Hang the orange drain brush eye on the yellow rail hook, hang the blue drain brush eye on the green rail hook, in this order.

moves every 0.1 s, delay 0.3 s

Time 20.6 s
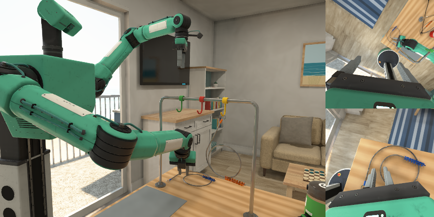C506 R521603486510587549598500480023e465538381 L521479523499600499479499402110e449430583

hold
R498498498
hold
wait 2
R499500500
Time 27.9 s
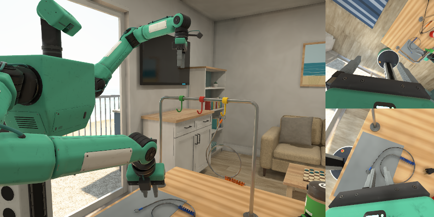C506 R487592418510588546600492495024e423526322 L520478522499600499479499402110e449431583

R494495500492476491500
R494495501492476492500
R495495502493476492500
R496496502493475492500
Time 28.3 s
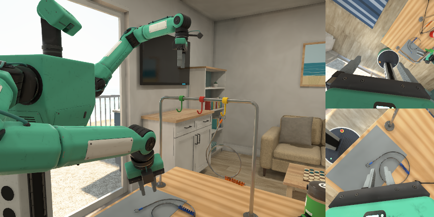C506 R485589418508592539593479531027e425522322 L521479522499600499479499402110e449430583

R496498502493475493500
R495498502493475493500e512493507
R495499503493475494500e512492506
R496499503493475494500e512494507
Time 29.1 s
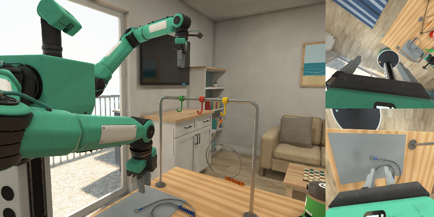C506 R482587420504597524540476589027e433517326 L521479522499600499479499402110e449430583

R496505503494475497500
R497506503493474497500
R497506503493474498500
R496508503494474498500
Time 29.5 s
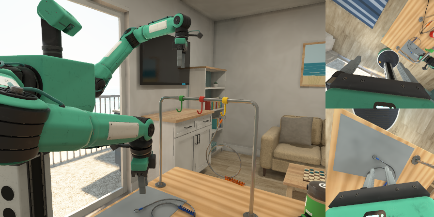C506 R480589421503599516503484599030e438515330 L521479522499600499479499402110e449431583

R497509502494473499500
R497511502494474499500e513497512
R497512502495476500500e513497513
R497515502496480500500
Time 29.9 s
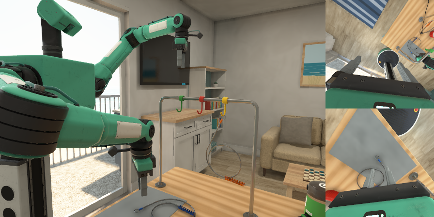C506 R480593422501600508464493593030e443515334 L521479522499600499479499402110e449431583

R497519502497487500500
R497517502498493500500
R498508500
hold
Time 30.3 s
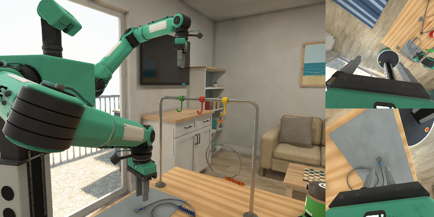C506 R479599423500600501435499576030e448514339 L521479522499600499479499402110e449431583

hold
hold
R499501500
R499503500
R499504500501501500497
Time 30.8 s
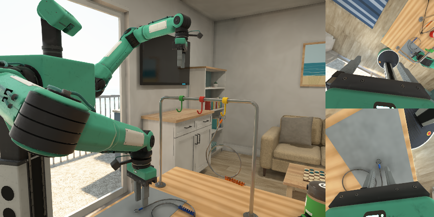C506 R478602423499600500432500574030e449516340 L521479522499600499479499402110e449431583

R499504499
R499505499
R499505499500500499500
R500505500
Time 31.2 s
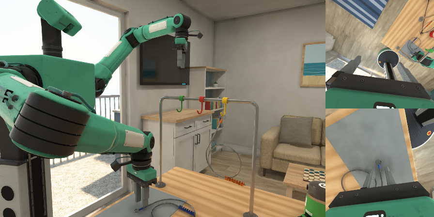C506 R478604423499600500433499574027e449517340 L521479522499600499479499402110e449431583

R500505500
R500505501500501500500
R500504501
R500504501
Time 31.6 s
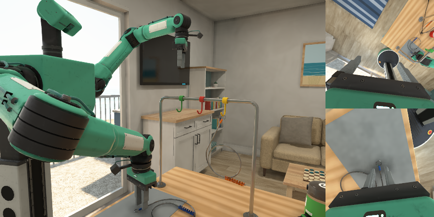C506 R479606423500600500433500574027e449519341 L521479522499600499479499402110e449431583

R500505500
R500505501
R499499500
R499499499
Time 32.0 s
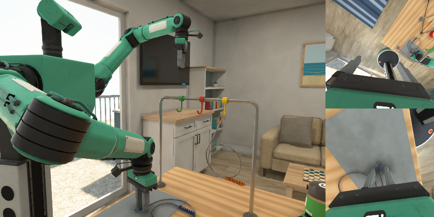C506 R479608424500600500434500575027e449520341 L521479522499600499479499402110e449431583

hold
hold
hold
hold
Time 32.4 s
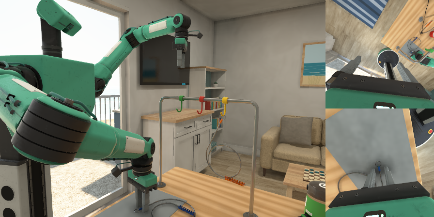C506 R479608424500600500434499575027e449520341 L521479522499600499479499402110e449431583

R499500500500500500473
hold
R499499499
hold
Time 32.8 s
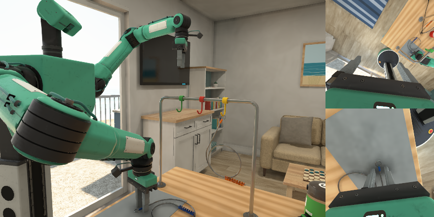C506 R479608424500600500434500575027e449520341 L520478522499600499479499402110e449431583

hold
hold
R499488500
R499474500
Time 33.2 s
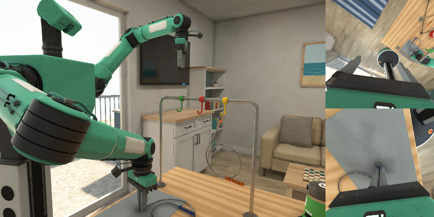C506 R479608424500600500434500575005e449520341 L521479522499600499479499402110e449431583

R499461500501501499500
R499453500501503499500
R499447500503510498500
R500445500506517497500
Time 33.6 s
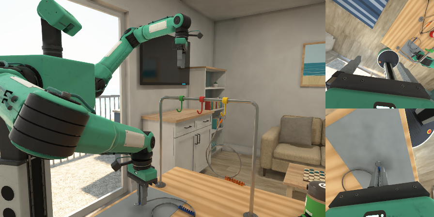C506 R479601424500600501434500575006e449517340 L521479522499600499479499402110e449431583

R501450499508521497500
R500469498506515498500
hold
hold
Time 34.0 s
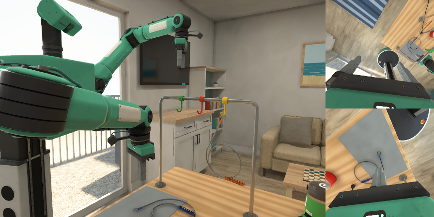C506 R480576424505600508452496588000e443506333 L521479522499600499479499402110e449431583

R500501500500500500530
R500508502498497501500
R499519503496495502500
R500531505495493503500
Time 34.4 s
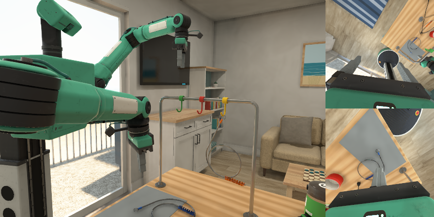C506 R480574423507599509457494590000e442505332 L521479522499600499479499402110e449431583

R502539506495492503500
R501543504495493503500
R500541502496496502500
R499530501498498500500
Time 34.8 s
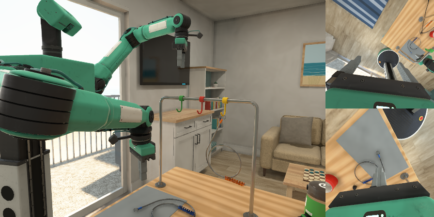C506 R480584425502600504450498586000e446508336 L520478522499600499479499402110e449431583

R499519500
R499510499
R499506500
hold
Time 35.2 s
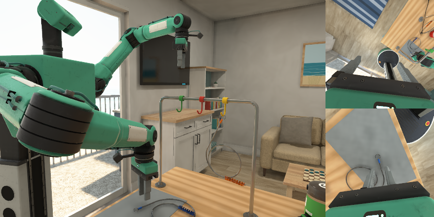C506 R481600426500600500445500583030e450518342 L521479522499600499479499402110e449431583

hold
hold
hold
R498500499500499500500
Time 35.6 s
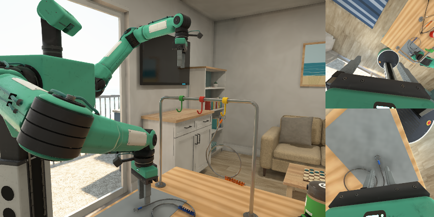C506 R481602426500600500445500583030e450519342 L521479522499600499479499402110e449431583

R497502498500498500500
R496503498500498500497
R496504498501497500500
R496504497501497500500
R496503497500497500500
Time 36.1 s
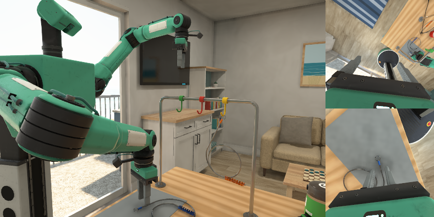C506 R480603426500600500443500582030e450519342 L521479522499600499479499402110e449431583

R496503498500497500500
R497503499500497500500
R497504499
R498504499500499500500
